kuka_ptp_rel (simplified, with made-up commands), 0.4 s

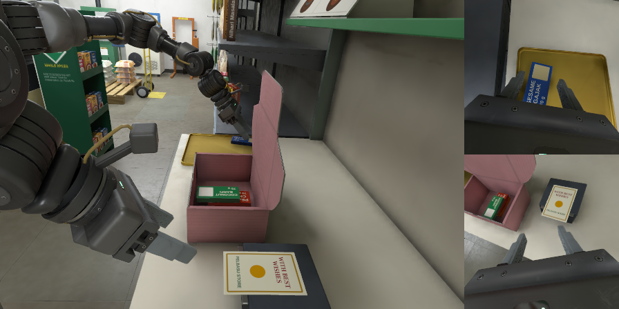R joints 115 25 -126 130 -33 -34 -37, 514 -78 146, 53 43 -73, 63 -78 0, 63. L joints 98 75 -121 92 -29 -8 -78, 588 569 46, 63 -3 -77, -5 -100 0, 66. Torso joints 733. Base. Camera 603 -347 405, -6 89 -44, 99 10 6

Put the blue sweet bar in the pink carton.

R: PTP_REL {A1 -0.02, A2 0.10, A3 -0.01, A4 0.02, A5 0.05, A6 0.00, A7 -0.10}
L: PTP_REL {A1 -2.97, A2 -0.78, A3 -0.47, A4 -2.35, A5 3.07, A6 2.31, A7 -1.78}
L: GRIP(62.9)
